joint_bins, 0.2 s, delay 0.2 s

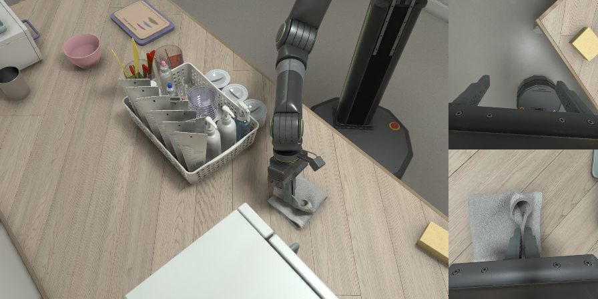R joints 23 22 67 30 -70 -60, 607 -350 38, 35 13 -93, 79 -58 22, 5. L joints 49 11 69 14 -116 8, 641 234 232, 0 0 -100, 0 -100 0, 110. Torso joints 800. Camera 1094 -447 953, -56 -8 -82, -9 100 -3

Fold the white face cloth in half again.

128 129 127 129 128 127 83 128 128 128 128 128 128 255 128
